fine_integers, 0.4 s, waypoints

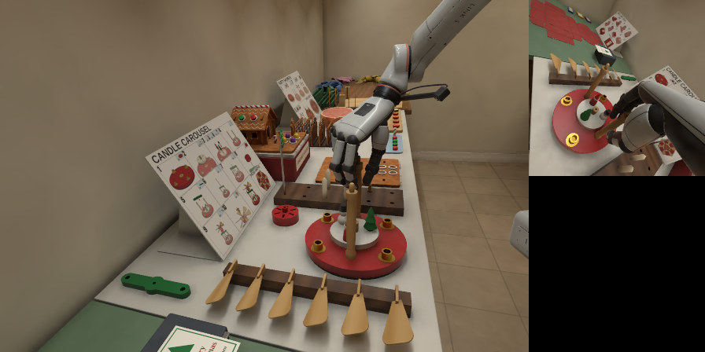R 417 -294 144, 6 2 -100, 91 41 6, 27, tips 21 43 176, 34 90 178, 9 91 178, -14 57 91, -30 55 83. Base. Camera 624 395 485, 3 -91 -41, -100 1 -10
41745,-29416,14384,16826,26057,792,2682,2147,4264,17650,3380,9022,17771,913,9130,17837,-1396,5662,9114,-3026,5548,8274,0,0,0

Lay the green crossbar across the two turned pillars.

41697,-29350,22565,16816,26064,777,2638,2162,4270,17656,3380,8949,17775,913,9031,17740,-1398,5681,9391,-2990,5549,8413,-9,-19,0
